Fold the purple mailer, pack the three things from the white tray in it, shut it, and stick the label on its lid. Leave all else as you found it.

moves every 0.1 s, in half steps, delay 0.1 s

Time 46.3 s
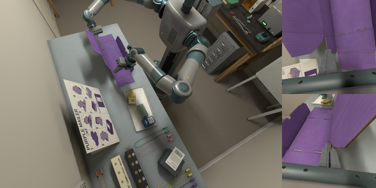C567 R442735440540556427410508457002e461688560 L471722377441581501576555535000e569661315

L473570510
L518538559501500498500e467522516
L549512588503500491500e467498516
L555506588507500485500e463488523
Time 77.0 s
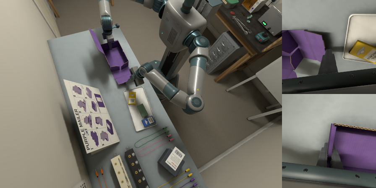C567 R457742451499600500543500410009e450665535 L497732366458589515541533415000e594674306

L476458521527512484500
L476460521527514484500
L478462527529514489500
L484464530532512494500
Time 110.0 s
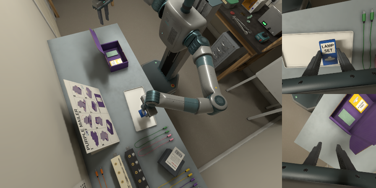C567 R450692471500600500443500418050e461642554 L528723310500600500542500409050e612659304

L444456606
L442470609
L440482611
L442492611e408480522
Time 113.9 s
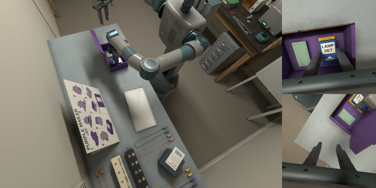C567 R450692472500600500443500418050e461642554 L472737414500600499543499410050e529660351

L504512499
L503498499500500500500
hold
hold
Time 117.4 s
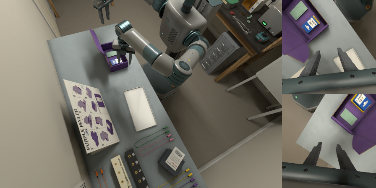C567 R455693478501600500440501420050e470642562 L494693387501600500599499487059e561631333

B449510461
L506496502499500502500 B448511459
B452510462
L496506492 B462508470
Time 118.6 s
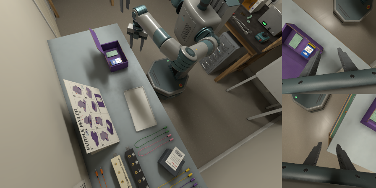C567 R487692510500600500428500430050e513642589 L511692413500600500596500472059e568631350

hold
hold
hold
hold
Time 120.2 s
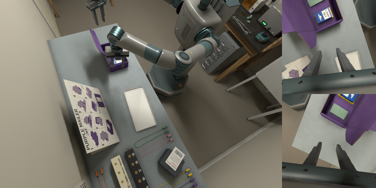C567 R438694466502600496424499435050e494642530 L478695374497600505597502524050e562639351

R429510449493548502500 L438506483503460505500
R454506468495532503500 L461504491501474504500
R480502485
hold
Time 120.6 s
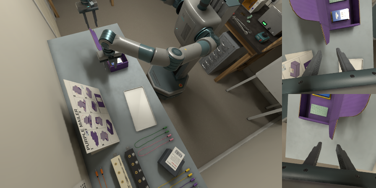C567 R428696459501600492412498453050e495644514 L469696371495600505591503542050e557641357

hold
hold
hold
hold
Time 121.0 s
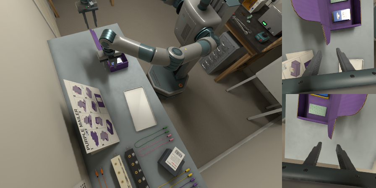C567 R427696459500600492412497453050e495644515 L469696372494600505591504542050e557641357

R503500503 L501498503
L501498504
hold
L501498503
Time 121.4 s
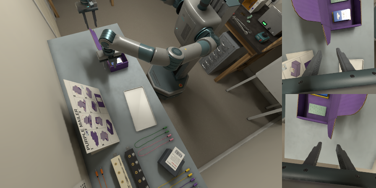C567 R427696459500600492412497453050e495644515 L469696372494600505591504542050e557641357

hold
hold
R507502498500500500495 L501500504500500500495
R517512480 L494510523502498501500
R529524463 L487522546502496501500
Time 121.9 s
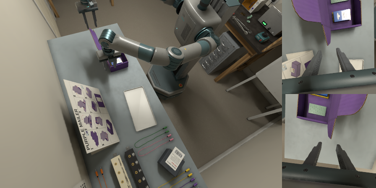C567 R428696459500600492412497453045e495645515 L468696373494600505591504542045e556641358

R543528460 L496526558
R547522472 L507524555500498500500
R538512487 L513512536500498500500
R522502497 L511504518
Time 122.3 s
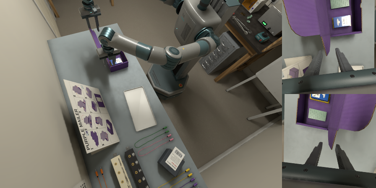C567 R434701453500600493412497453045e494646519 L468701382494600505590503543045e555643359

hold
R503498499500500500460 L502500501500500500460
R502498501500500500460 L502498501500500500460
R502498501500500500467 L502498501500500500460
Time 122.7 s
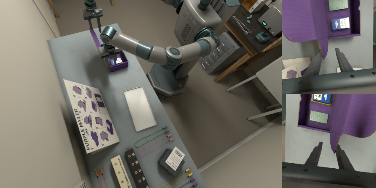C567 R435701452500600493412497453018e494646519 L468701383494600505590503544027e555643359

L504496501500500500488
hold
hold
R504498501499500502500
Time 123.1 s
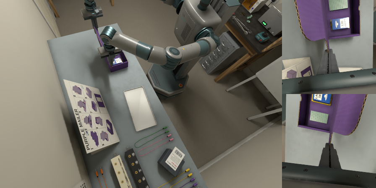C567 R435701452501600493412497453002e494646518 L468701383494600505590503544001e555643359

hold
L504496501
hold
hold
hold
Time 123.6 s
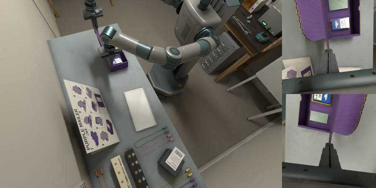C567 R436701452500600492412497453002e494646519 L468701383494600505590503544001e555642359

R508498503500514500500 L507496504502488501500
R513498504498526499500 L510496508502478501500
R517498506497536501500 L513496511502470501500
R520498504497538501500 L513498511502468501500
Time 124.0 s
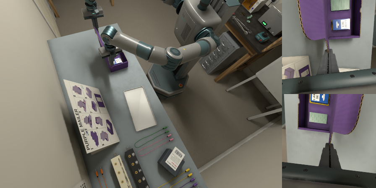C567 R437701453499600492406496465002e494646522 L469701384493600504584504553001e556642358

R518498502498540499500e502492513 L513498511504466501500
R518498502498538499500 L513498511504466501500
R518498502498538499500 L513498511502466501500
R520498503498540499500 L513498513502466501500
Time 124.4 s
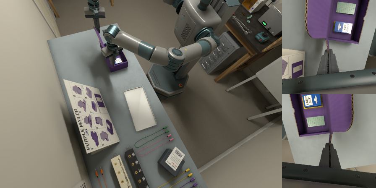C567 R440701453497600492401496489002e494644526 L472701385491600503571504570001e558641355

R520498503498542499500 L512498515502462501500e501492503
R522498499497544501500 L513498517504458501500e501490503
R522498497497546501500 L513498517504454501500
R525500496497546501500 L515498520502454501500
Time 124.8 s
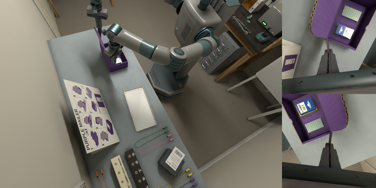C567 R443702453495600491401496516002e494642530 L473701388490599502552504586001e560638355

R524498497497546501500 L513498519502454501500
R524500497497546501500 L512498521503454503500
R523500495495546503500 L511500523503454505500
R523502493494546506500 L511502523502454507500
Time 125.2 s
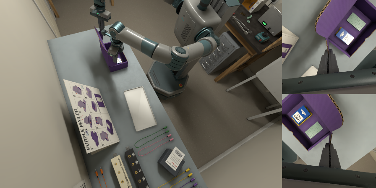C567 R447702453492599491410496543002e495641533 L475702391488599499525504597001e561636355

R523502493492546506500 L509502522501454509500
R523502493491546508500 L509502522501454509500
R524502491492546506500 L509502524503454509500
R524504491491546508500 L511502525503454509500
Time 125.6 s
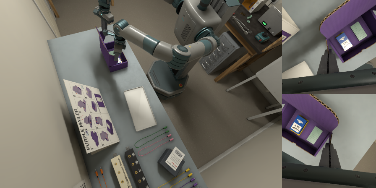C567 R451703451485598490426496567002e496639536 L476703395482598495496504600001e562633355

R524506491488544511500e504488514 L511504525502456513500e504482508
R525510494485542514500e505488523 L511508523500458519500
R525510494482542515500 L511508525501460522500
R525512494482540517500 L513510523501460523500
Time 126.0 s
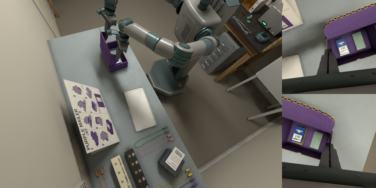C567 R455704449475596487447498585002e497637540 L478704399473596489470502595001e564629356

R524516497480532521500 L515516520497468527500
R523522501480522527500 L518522516494478532500
R521524505479516531500 L518524515490484535500
R523524506478514533500 L521524513490486535500
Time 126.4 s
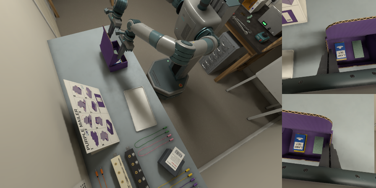C567 R459708449458589480461502592002e497637546 L480708402458588480455498589001e565626356

R519524506482510530500 L519522513491490533500
R515522505485506527500 L516522508490496528500
R511522506487502525500e494526511 L513522504489498526500e487510506
R511522506487502525500e493528508 L513522504489500526500
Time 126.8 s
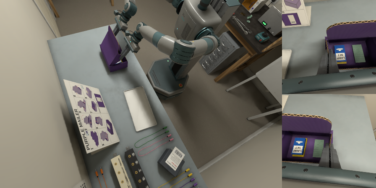C567 R462712450442577473464505593002e497641550 L483712404442577473452495588001e564627357

R510524508488500530500 L513524504487500527500
R510528508487498532500 L514528503484502528500
R508528509489496534500 L513528500482504530500
R506526506492496531500 L511526499483506526500
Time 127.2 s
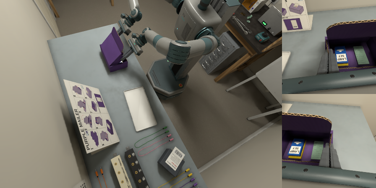C567 R463717451429563467461504592002e495649552 L484717405429563467454495589001e559631359

R504516506495498521500 L508516501488504517500e478526514
hold
hold
hold
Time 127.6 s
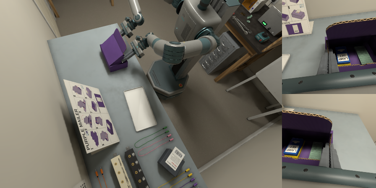C567 R464720451424555465460503591002e494654552 L485719405424555465456497590001e557634361

L503498499
L503498499502500501518
L501498496500500500500
L501500496
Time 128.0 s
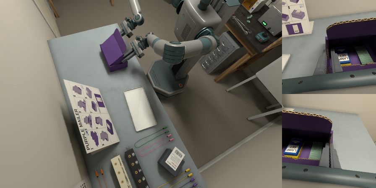C567 R463720452424555465460503592002e494653552 L485719405424555465456497590019e557634361

L500500494498502499500
L504496495
L529476508498502499500
L554454516499502497500e518460504
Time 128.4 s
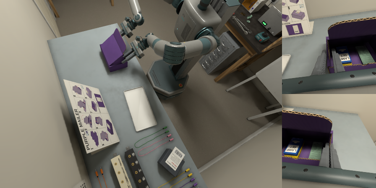C567 R463720452424555465460503592002e494653552 L486719404424555465457498590019e558634360

L558450492503502486500e546446475
L546458463511502474500e577442448
L529458453516500465500e585446440
L516448463519500462500e580446455
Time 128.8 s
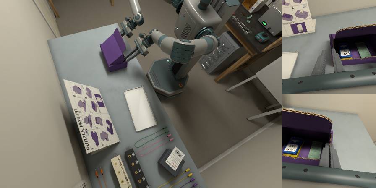C567 R464720452424555466460502592002e494653552 L494711400432566468458500591019e569623354

R501498498 L506438481519500462500
L503432492519500462500
L501430496519500462500
L499430496519500462500
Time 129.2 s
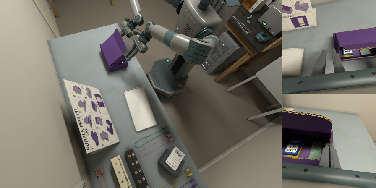C567 R463720451424555466460502592002e494654552 L495699397450583477458500591019e579615350

L498434499519500462500
L496440507518500464500
L485454531518500464500
L475466555518500464500
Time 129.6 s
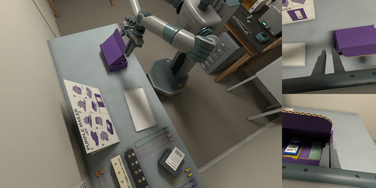C567 R463720451424555466460502592002e494654552 L493689398471595487458500591019e577614353

L463480580519500462500
L456492595518500464500
L456510601515502469500e403534602
R502498501499500502518 L462522595512502477500
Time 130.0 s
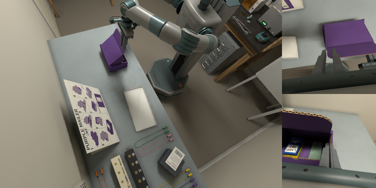C567 R463720451424555466460502592002e494653552 L486687414494600498458499591019e561618368

R499496502499498502500e501496503 L478518564506500487500
R497496501 L492510531
R495496503
R501494504502498501500 L503498499500500500500
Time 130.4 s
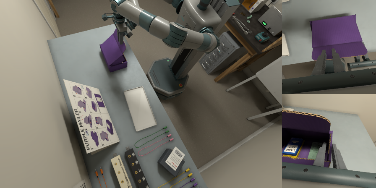C567 R463720452424555465459502591020e494653552 L483690423500600500458500591019e555621376

R525476515504498501500
R545456530504498499500
R529450552511498487500e525444557
R491460565516500472500e535434571 L504498499
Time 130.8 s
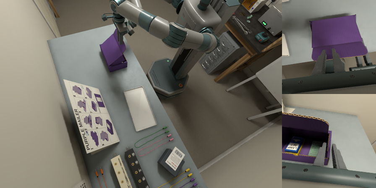C567 R467714457426557466458500591020e497648557 L483690423500600500458500591019e555621376

R457474540519500462500e531434546 L508504501
R441484506518500458500 L510510501
R436492477521500456500 L512514502
R433492467521500456500 L512516502
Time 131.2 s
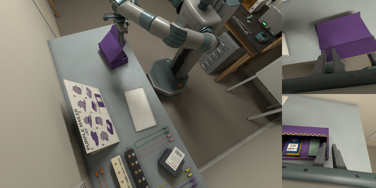C567 R458711461443578474458500591020e501637560 L484691423500600500458500591020e555621376

R436492464518500458500 L514514503
R441494461516500457480 L515514505
R448502453516502457500 L521518507
R458506437515502456500 L519520506
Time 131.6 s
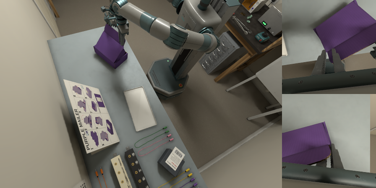C567 R447710453466592480455503589008e497636546 L485693424498600500457499590020e556621374

R468512424511502455500 L521520505
R483514412506502456500 L520518504
R499516407503502459500 L515514505
R508518408498500463500 L513510504
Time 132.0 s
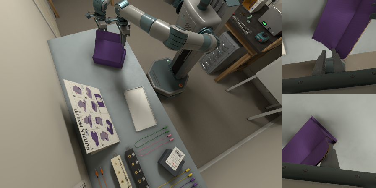C567 R442713439493598484457512589000e494644521 L488697425500600500458500591019e556622373

R516522408492498468500 L513510504
R519520430490500480500
R515512463495500490500 L506504502
hold
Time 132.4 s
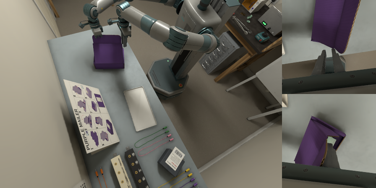C567 R444716426509597478459523588000e495652505 L489698425500600500458500591019e556622373

R503498505500500500500 L502498501
hold
hold
hold
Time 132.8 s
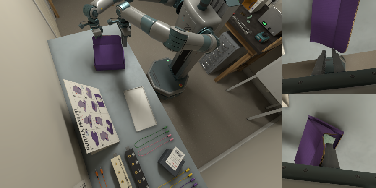C567 R444716426509597478459523588000e495652505 L489698425500600500458500591019e556622372

hold
R499496508503500503500 L501496503
R499498510505500504500 L501496504
R516512476494500498500 L504502506
R535526438484500490500 L509506505
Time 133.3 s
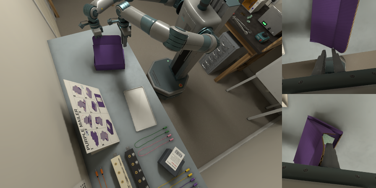C567 R444716427508598480459521589000e495652505 L489698425500600500458500591019e556622373

R535526440484500490500 L508508503
R520518465
hold
L504498501
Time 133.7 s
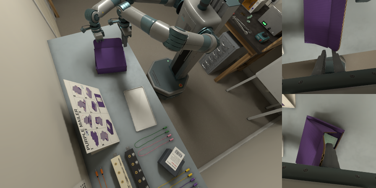C567 R448719418512595472460530586000e495656502 L490699426500600500458500591019e556622373

hold
hold
R504498501
L504496501491504501510
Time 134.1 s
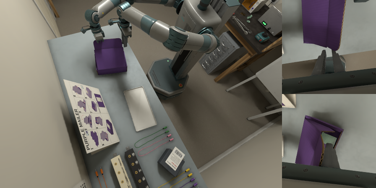C567 R448720418512595472460530586000e495656502 L490699426500600500458500591019e556622373

L508492503480510502500
L509490505469514504500
L511490506463516504500
L511488506461518504500
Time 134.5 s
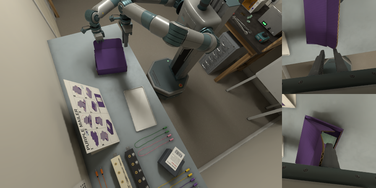C567 R448720418512595472460530586000e495656502 L491698427497599485464514592029e555618380

L511488506461518504500
L507488504461518504500
L507490504463518504500
L499490502463518502500
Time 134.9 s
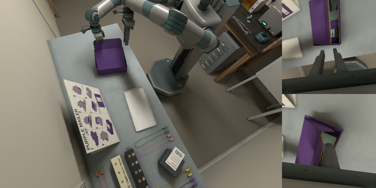C567 R448720418512595472460530586000e495656502 L492696428492592462474535590029e554612393

L488490498467516504500
L472490495474512502500
L455494489
L448498487
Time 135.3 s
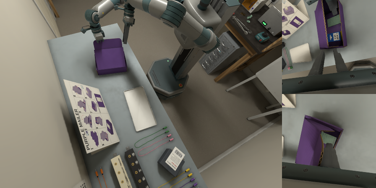C567 R448720418512595472460530586000e495656502 L487695427487584448481549585029e552612402

L458498486
L477498492
L494498498499502502500
hold
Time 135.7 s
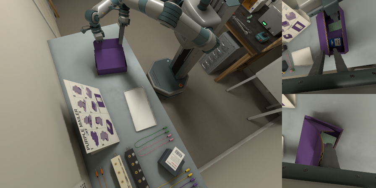C567 R448720418512595472460530586000e495656502 L482695426487584448481550585029e550615404

hold
L503498499
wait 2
L503498499500500500470
hold
